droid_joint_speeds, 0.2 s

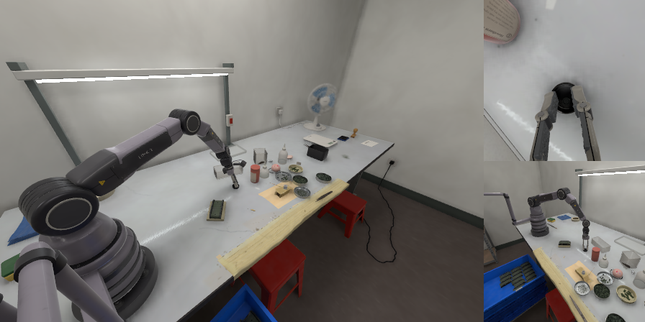R joints -9 72 70 -30 32 84, 579 42 29, 20 -24 -95, -76 -65 0, 18. Camera 49 -442 591, 66 55 -51, 64 -77 0

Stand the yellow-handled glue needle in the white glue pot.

[0.00, 0.00, 0.00, 0.00, 0.00, 0.00, 0.74]
